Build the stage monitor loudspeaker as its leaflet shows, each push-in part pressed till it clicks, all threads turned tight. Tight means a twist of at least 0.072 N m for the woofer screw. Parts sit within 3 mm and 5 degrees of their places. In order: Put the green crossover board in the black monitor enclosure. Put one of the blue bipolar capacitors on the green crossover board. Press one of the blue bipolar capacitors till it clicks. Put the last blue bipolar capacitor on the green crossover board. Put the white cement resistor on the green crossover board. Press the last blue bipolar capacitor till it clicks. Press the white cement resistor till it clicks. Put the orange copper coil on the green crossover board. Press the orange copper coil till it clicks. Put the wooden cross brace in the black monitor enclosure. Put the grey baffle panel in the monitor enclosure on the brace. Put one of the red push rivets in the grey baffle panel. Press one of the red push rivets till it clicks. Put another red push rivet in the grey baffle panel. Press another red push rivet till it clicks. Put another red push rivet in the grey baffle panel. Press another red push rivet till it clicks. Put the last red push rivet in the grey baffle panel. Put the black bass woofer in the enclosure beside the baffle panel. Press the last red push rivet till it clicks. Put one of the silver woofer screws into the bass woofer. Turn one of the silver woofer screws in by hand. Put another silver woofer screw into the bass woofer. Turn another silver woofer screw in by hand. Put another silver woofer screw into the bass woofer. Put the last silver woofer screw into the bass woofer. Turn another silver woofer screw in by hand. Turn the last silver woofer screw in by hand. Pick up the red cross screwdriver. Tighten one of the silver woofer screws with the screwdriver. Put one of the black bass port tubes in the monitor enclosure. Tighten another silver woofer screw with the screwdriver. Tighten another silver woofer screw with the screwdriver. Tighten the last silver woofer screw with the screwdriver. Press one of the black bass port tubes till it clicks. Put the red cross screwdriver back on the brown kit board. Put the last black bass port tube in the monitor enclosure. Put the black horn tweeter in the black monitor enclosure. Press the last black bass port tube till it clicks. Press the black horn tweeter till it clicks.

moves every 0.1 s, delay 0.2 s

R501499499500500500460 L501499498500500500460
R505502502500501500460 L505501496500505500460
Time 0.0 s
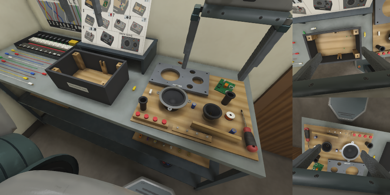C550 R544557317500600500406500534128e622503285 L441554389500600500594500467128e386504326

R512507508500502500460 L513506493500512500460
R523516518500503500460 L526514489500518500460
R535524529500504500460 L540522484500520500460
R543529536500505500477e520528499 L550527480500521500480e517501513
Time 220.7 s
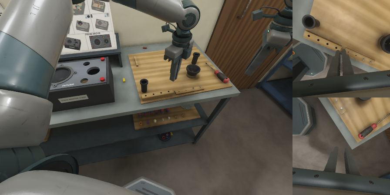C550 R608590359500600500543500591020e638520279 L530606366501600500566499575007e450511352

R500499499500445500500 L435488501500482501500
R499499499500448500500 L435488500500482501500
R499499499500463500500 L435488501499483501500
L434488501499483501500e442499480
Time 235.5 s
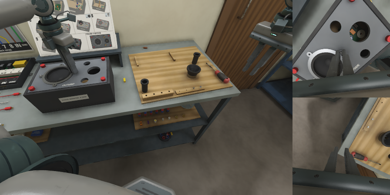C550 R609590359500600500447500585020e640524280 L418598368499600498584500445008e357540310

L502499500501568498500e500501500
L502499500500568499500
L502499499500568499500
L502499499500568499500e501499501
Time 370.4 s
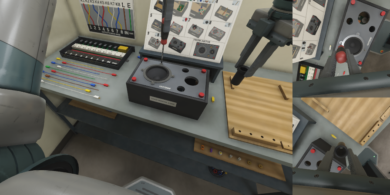C550 R587576342500600500520500402040e633499271 L520558385500600500513500401028e443505350

L499500499500565500500
L499500499500565500500e504512506
L499500499500565500500
L499500499500565500500e503511505
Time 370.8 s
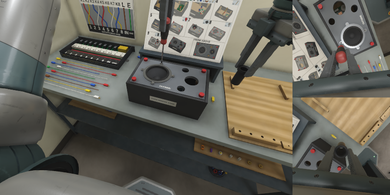C550 R587576342500600500519500402040e633499271 L520558385500600500431500428028e443509351

L498500499500565500500
L498500500500565500500e503510504
L499500500500565500500
L499500500500563500500
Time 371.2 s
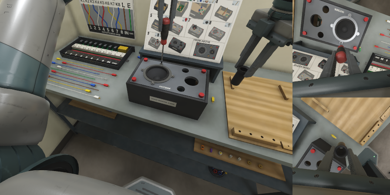C550 R587576342500600500519500402040e633499271 L519558385500600500400500498028e444513353

L499500499500547500500e505507503
L499500499
L499500499500508500500
hold
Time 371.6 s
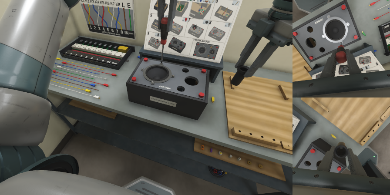C550 R587576342500600500519500402040e633499271 L519558385500600500421500562028e444516354

hold
L499496499
L499493499500496500500e503490496
L499493498500477500500e502484494
L500495498500455500500e502482493
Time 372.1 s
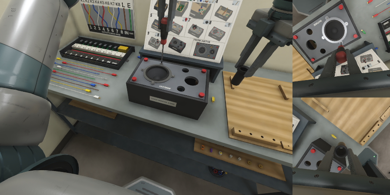C550 R587576342500600500519500402040e633499271 L519558385500600500423500564028e444516354

L500497497500439500500e502487495
L500498498500434500500
L500499498500433500500e502490496
L500499499500433500500
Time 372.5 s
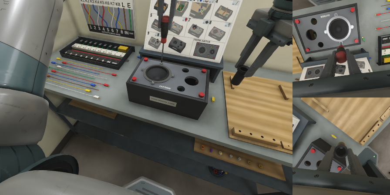C550 R587576342500600500520500402040e633499271 L519557385500600500403500526028e444510352

L500499498500433501500e503488494
L500498498500432500500
L500499498500432500500e504488494
L500498499500432500500
